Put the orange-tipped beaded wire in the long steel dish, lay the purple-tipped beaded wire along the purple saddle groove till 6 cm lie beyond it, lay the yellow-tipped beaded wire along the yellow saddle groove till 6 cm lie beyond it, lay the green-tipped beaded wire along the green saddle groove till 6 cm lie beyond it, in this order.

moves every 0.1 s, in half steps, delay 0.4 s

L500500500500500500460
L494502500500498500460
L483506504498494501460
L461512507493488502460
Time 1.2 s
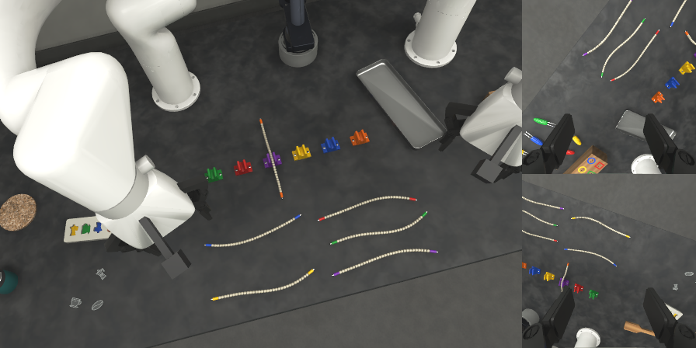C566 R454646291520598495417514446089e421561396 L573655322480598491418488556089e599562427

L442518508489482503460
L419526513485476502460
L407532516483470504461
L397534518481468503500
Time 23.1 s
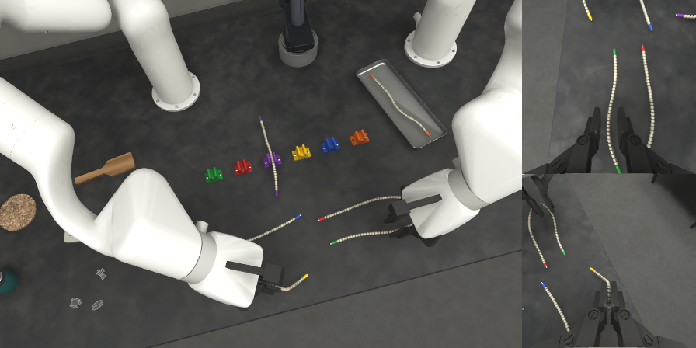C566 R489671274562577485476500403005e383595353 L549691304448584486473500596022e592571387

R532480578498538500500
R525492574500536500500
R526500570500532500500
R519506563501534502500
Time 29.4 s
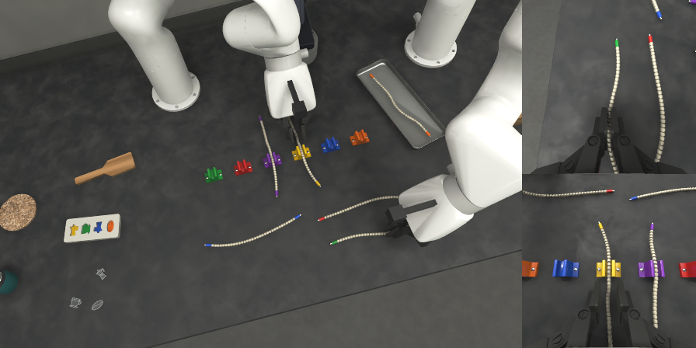C566 R501693360514581443403500475022e433561397 L549697304448584485471500596005e593574383

R462446455 L466418489500476500500
R445462439502504500500 L460406486500472500500
R434474424500506500500 L458406487500470500500
R430482419500506502500 L451414490500468500500
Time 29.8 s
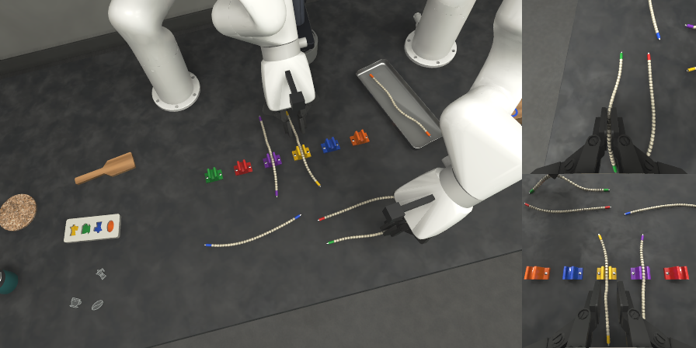C566 R498682357514581443403500476022e417561402 L544687303450584479461500592005e590569390

R432482419500506500500 L447426491502468500500
R430482419500506500500 L439442497503466503500
R428482418500506500500e484508515 L433454498503464503500
R432482417500506500500e492504506 L425472504503464505500
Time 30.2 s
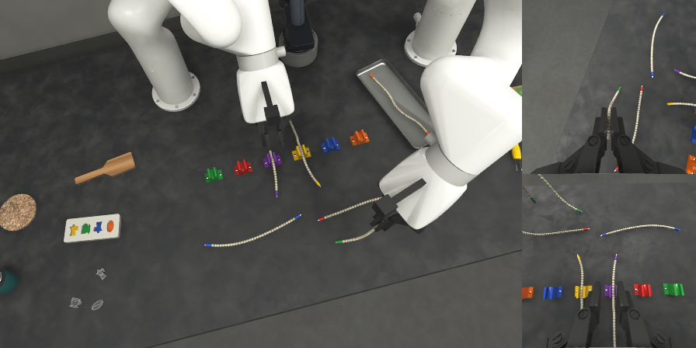C566 R487676344513581443402500478022e405564407 L537669300455584470444500583005e585565400

R430482419500506500500 L420482505503462505500
R430482419 L418490508502462507500
R432482419500504500500 L419492509502464507500e472506489
R431484421500506500500 L419496509504464509500
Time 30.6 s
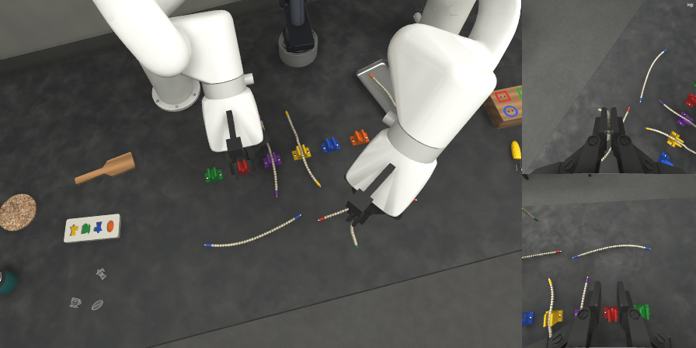C566 R472672327511581443402500482022e400566412 L523658300463584461425497566005e581563407

R432482419500506500500 L417500510501464511500
R430482419500506500500 L417504512501464511500
R430480417500506500500 L416510514501464513500
R436484426 L419514511501464515500
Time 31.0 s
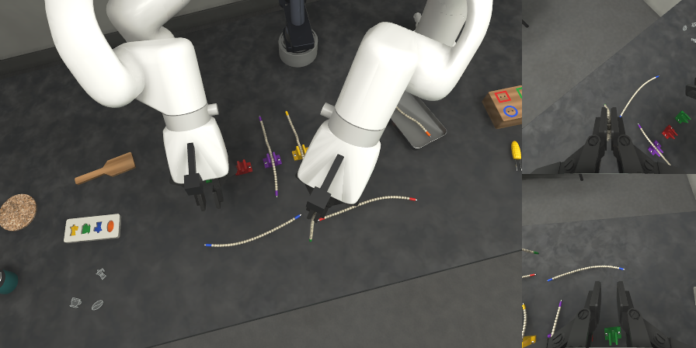C566 R455668308508581443401500486022e402565409 L503656302471584453409491540005e575565404

R446484437500504500500 L421518511500464516500
R460490455 L419520513498464516500
R477492469 L418522517496466516500
R489498487 L428526523495468513500
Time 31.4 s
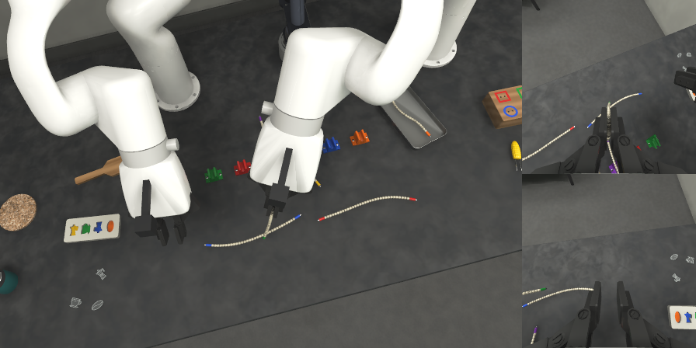C566 R440664290506582443401500490022e407563402 L485658304476582447403482515005e566568401

L439528530495470513500
L448528543496474509500
L458528553495480505500
L467526566495486503500
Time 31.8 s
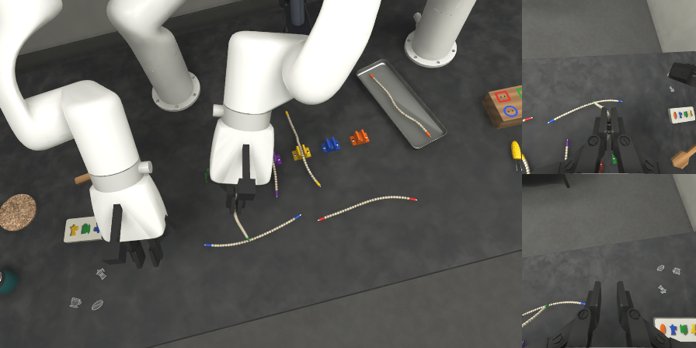C566 R434663283505582443400500491022e408563398 L469663308482578440405471491005e553574401

L475526574498490500500
L481524576
L481520578500498500500
L478522579
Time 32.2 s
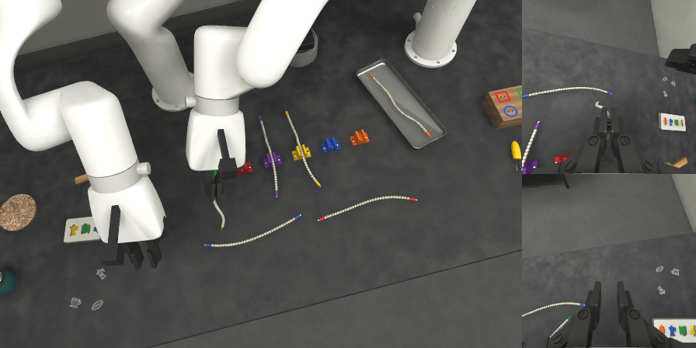C566 R434663283505582443400500491022e408563398 L459669319487575435409465478005e545577406

L479526577
L486534565
L486540556e480512522
L490546541e475516518
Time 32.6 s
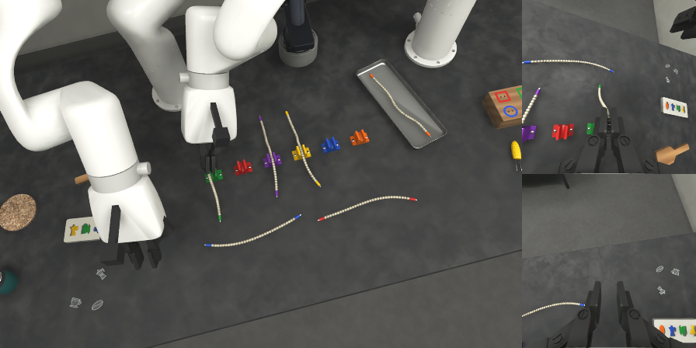C566 R434663283505582443400500491022e408563398 L455673334489575435409465476005e544576410

L491548527
L498550508
L500546502
L501538496
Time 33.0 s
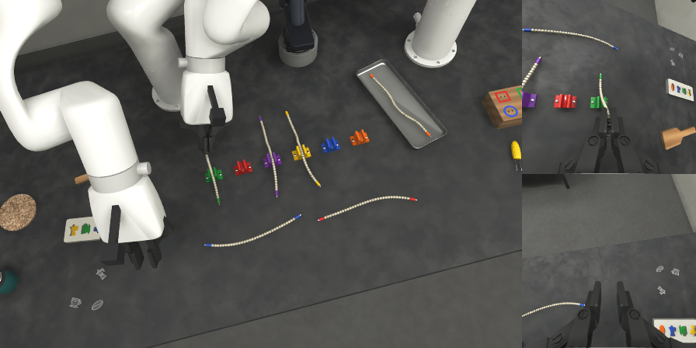C566 R434663283505582443400500491022e408563398 L452680347489575435409466476005e541578415

L501530494
L502520492
L501512494
hold
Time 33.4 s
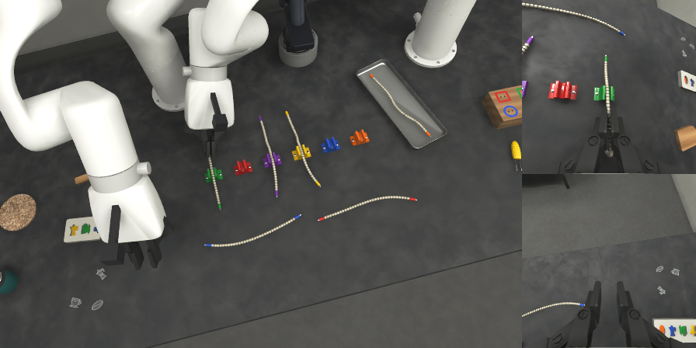C566 R434663283505582443400500491022e408563398 L452691349489575435409466476005e535583416

hold
hold
hold
L500500500500500500517
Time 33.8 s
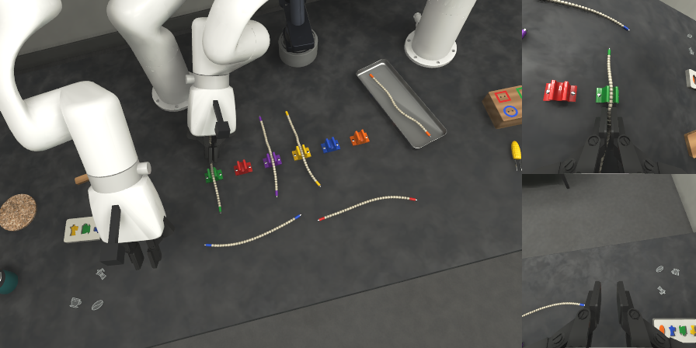C566 R434663283505582443400500491022e408563398 L452695348489575435409466476005e533585416

hold
hold
hold
hold
hold
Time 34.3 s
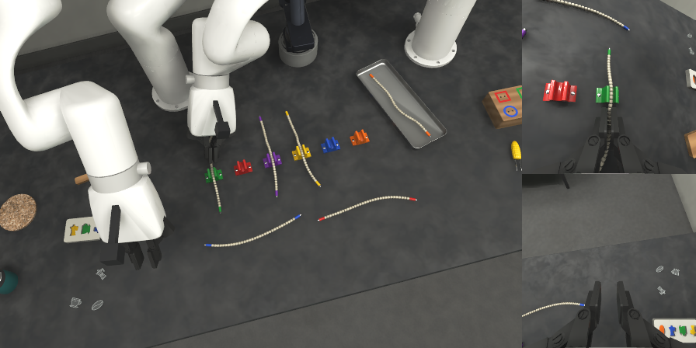C566 R434663283505582443400500491022e408563398 L452694348489575435409466476009e533585416

L500496500
L500488500
L500470500
L501450496
L503430488
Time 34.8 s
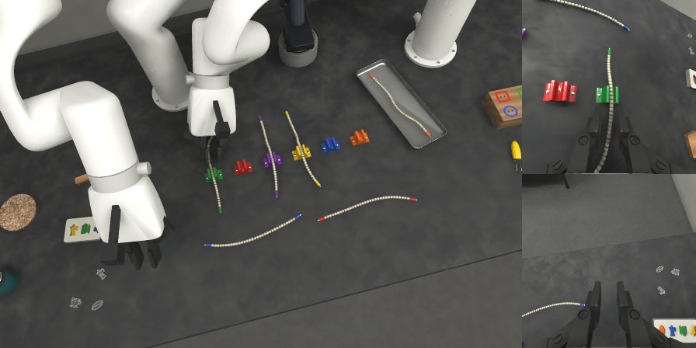C566 R434663283505582443400500491022e408563398 L452695348489575435409466476022e533585416

L508420477
L510418469
L509424465
L508440469
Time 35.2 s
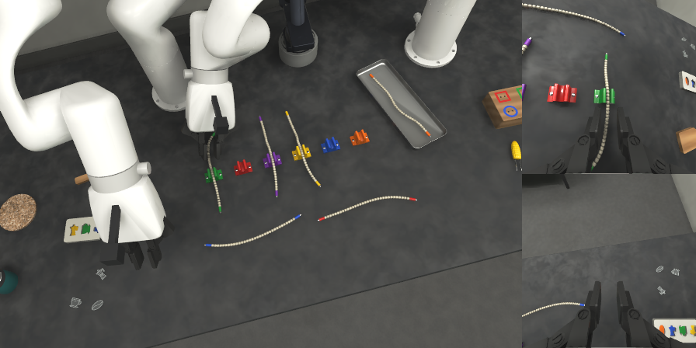C566 R434663283505582443400500491022e408563398 L452688348489575435409465476022e536582416

L506458477
L503476486
hold
L500498498
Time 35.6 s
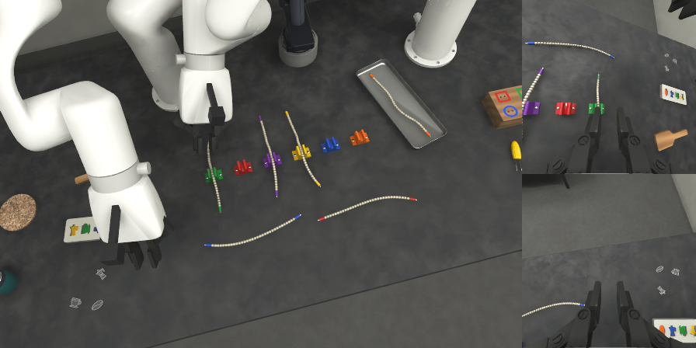C566 R434663283505582443400500491022e408563398 L454671342489575435409466476022e545575414

hold
hold
hold
hold
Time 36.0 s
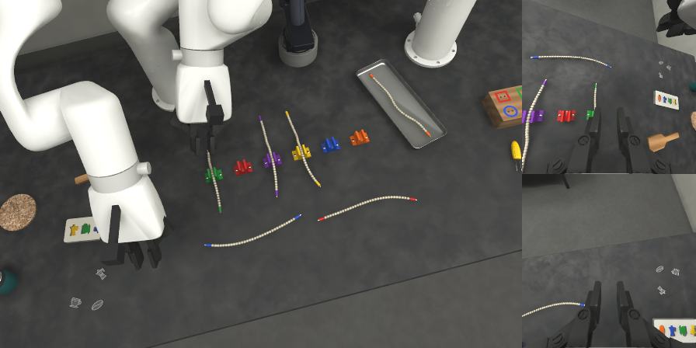C566 R434663283505582443400500491022e408563398 L454665338489575435409466476022e547573414

hold
hold
hold
hold
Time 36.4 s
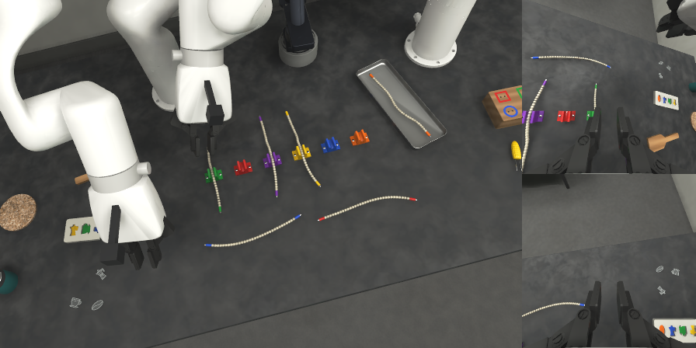C566 R434663283505582443400500491022e408563398 L454665338489575435409466476022e547573414

hold
hold
hold
hold
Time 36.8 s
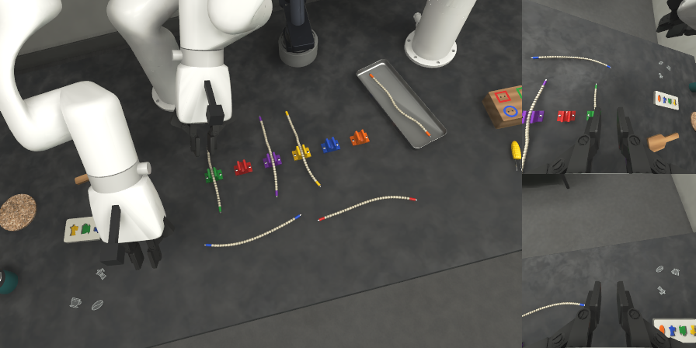C566 R434663283505582443400500491022e408563398 L454665338489575435409466476022e547573414

done
